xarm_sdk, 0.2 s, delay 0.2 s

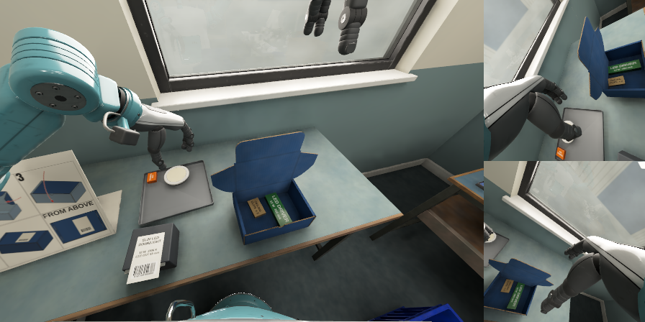R 397 -108 544, 0 0 -100, 100 0 0, 96, tips 15 -12 123, 21 106 124, 4 106 125. L 415 158 310, -3 7 -100, -87 50 6, 63, tips 15 -8 124, 21 -85 125, 4 -86 125. Base. Head 0 46. Camera 137 0 577, 69 0 -72, 0 -100 0
right.set_servo_cartesian([397.3, -107.6, 543.6, -180.0, 0.0, 90.0])
right.set_gripper_position(850)
right.move_thumb(15.0, -12.0, 123.1)
right.move_index(21.2, 105.6, 124.2)
right.move_middle(4.0, 106.3, 125.3)
left.set_servo_cartesian([414.7, 158.3, 309.8, 176.5, 2.5, -119.9])
left.set_gripper_position(555)
left.move_thumb(15.0, -7.9, 124.3)
left.move_index(20.7, -85.4, 125.2)
left.move_middle(3.7, -85.9, 125.0)
base.move(0.0, 0.0, 0.0)
head.move(0.0, 46.1)

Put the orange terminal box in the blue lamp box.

right.set_servo_cartesian([397.4, -107.8, 543.6, -180.0, 0.0, 90.0])
left.set_servo_cartesian([456.5, 246.3, 281.3, 177.0, 2.5, -102.6])
left.set_gripper_position(572)
left.move_thumb(15.0, -6.8, 124.3)
left.move_index(20.7, -85.6, 125.2)
left.move_middle(3.7, -86.3, 125.0)
